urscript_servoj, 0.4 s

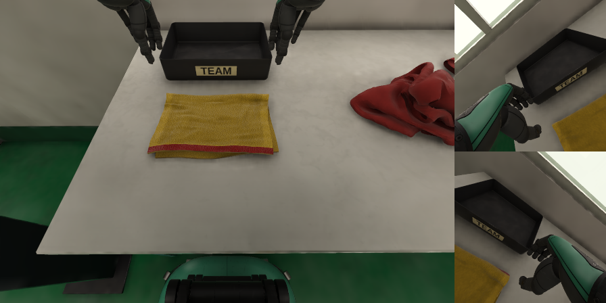R joints -50 139 76 98 -99 69 -119, 619 -115 928, -6 5 -100, 100 0 -6, 47, tips 15 16 124, 21 78 125, 4 78 125, -12 78 121, -28 80 109. L joints 109 49 -77 99 70 -81 51, 621 170 929, -6 -5 -100, -100 -1 6, 47, tips 15 -16 124, 21 -78 125, 4 -78 125, -13 -78 122, -27 -80 109. Torso joints 130. Base. Head 0 41. Camera 203 0 1148, 54 0 -84, 0 -100 0
servoj([-0.8661, 2.4231, 1.3205, 1.7127, -1.7336, 1.1968, -2.0762]) # right
rq_move(130) # right
set_thumb([0.015, 0.016, 0.124]) # right
set_index([0.021, 0.078, 0.125]) # right
set_middle([0.004, 0.078, 0.125]) # right
set_ring([-0.012, 0.078, 0.121]) # right
set_little([-0.028, 0.080, 0.109]) # right
servoj([1.8989, 0.8548, -1.3503, 1.7332, 1.2133, -1.4058, 0.8959]) # left
rq_move(131) # left
set_thumb([0.015, -0.016, 0.124]) # left
set_index([0.021, -0.078, 0.125]) # left
set_middle([0.004, -0.078, 0.125]) # left
set_ring([-0.013, -0.078, 0.122]) # left
set_little([-0.027, -0.080, 0.109]) # left
set_torso([0.130])
set_base([0.000, 0.000, 0.0000])
set_head([-0.0008, 0.7174])

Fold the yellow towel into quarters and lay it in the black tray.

servoj([-0.8615, 2.4179, 1.3217, 1.7232, -1.7345, 1.2000, -2.0713]) # right
set_middle([0.004, 0.079, 0.125]) # right
set_ring([-0.012, 0.079, 0.121]) # right
servoj([1.9011, 0.8602, -1.3484, 1.7440, 1.2139, -1.4091, 0.9003]) # left
rq_move(132) # left
set_ring([-0.013, -0.078, 0.121]) # left
set_base([0.027, -0.003, -0.0004])
